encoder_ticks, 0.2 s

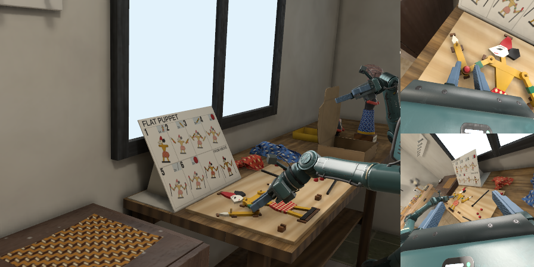R joints 29 63 25 141 -80 73 40, 348 -213 319, 68 67 -29, 55 -73 -40, 110. L joints 77 83 -86 117 -131 51 54, 512 394 44, 71 6 -70, 8 -100 0, 29. Torso joints 244. Base. Camera 194 1544 514, 39 -89 -22, -91 -41 4
2383,2766,2334,3648,1140,2875,2505,110,2926,2989,1070,3380,553,2624,2667,29,244,0,0,2048

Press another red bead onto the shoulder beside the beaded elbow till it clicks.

2383,2765,2334,3648,1139,2875,2505,110,2947,2989,1092,3395,586,2663,2651,33,245,0,0,2048
